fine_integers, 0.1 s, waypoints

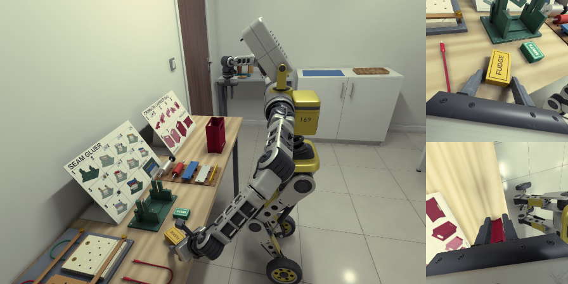R 324 -288 252, 0 0 -100, -100 8 0, 24. L 386 592 19, 65 -44 -61, -56 -83 0, 62. Base. Camera 119 1102 707, 20 -85 -48, -98 -19 -7
32439,-28765,25218,21301,-23060,-68,2424,38566,59163,1945,24958,-7716,12196,6151,0,0,0

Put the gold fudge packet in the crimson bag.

32451,-28766,25207,21265,-23092,-143,2424,38485,59100,1946,25039,-7695,12038,5851,1,0,-8
